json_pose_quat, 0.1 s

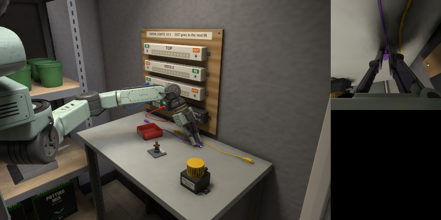R 841 -103 825, 10 -46 -88, 98 -9 16, 13. Base. Camera 80 -639 1323, 68 64 -35, 68 -73 -2
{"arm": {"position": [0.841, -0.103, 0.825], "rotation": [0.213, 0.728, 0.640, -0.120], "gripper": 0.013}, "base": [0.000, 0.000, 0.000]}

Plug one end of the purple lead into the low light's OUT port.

{"arm": {"position": [0.841, -0.103, 0.836], "rotation": [0.213, 0.728, 0.640, -0.121], "gripper": 0.000}}
